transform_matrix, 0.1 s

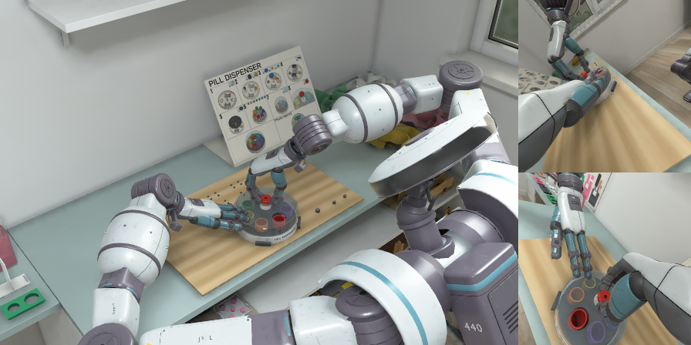R 674 -46 106, -1 1 -100, 87 49 0, 22, tips 23 37 153, 33 79 154, 9 80 155. L 684 155 52, 1 -5 -100, 10 99 -5, 35, tips 72 -128 92, 37 -177 119, 7 -189 126. Base. Camera -297 808 1147, 61 -52 -59, -65 -76 0
right matrix: -0.487 0.874 -0.005 0.674 0.874 0.487 0.007 -0.046 0.008 -0.001 -1.000 0.106; gripper: 0.022; thumb: 0.023 0.037 0.153; index: 0.033 0.079 0.154; middle: 0.009 0.080 0.155
left matrix: -0.995 0.096 0.013 0.684 0.096 0.994 -0.055 0.155 -0.018 -0.054 -0.998 0.052; gripper: 0.035; thumb: 0.072 -0.128 0.092; index: 0.037 -0.177 0.119; middle: 0.007 -0.189 0.126
base: 0.000 0.000 0.000

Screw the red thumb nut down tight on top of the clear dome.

right matrix: -0.100 0.995 -0.001 0.675 0.995 0.100 0.000 -0.046 0.000 -0.001 -1.000 0.106; gripper: 0.007; thumb: 0.024 0.046 0.151; index: 0.033 0.075 0.153; middle: 0.009 0.073 0.152
left matrix: -0.995 0.098 0.006 0.683 0.098 0.995 0.002 0.157 -0.006 0.003 -1.000 0.044; gripper: 0.020; index: 0.038 -0.177 0.120; middle: 0.007 -0.176 0.139
